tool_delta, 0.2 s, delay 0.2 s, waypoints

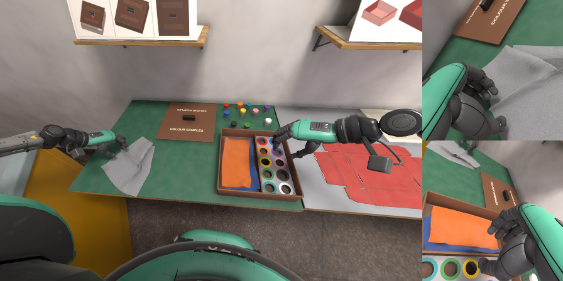R 226 364 247, -15 98 9, -85 -18 50, 40, tips 15 20 125, 21 74 125, 4 75 126, -12 75 122, -28 77 109. L -423 516 358, 1 100 2, -59 2 -81, 35, tips 15 -22 124, 21 -72 125, 4 -72 125, -12 -73 121, -28 -74 109. Base. Head 8 46. Camera 560, -1 78 62, 100 1 0

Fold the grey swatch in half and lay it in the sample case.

R500500500500500500501t500501500i500499500m500498500r500500500l500500500 L500490513496500503500t500500500i500500500m500500500r500500500l500499500 B500500500 E500500
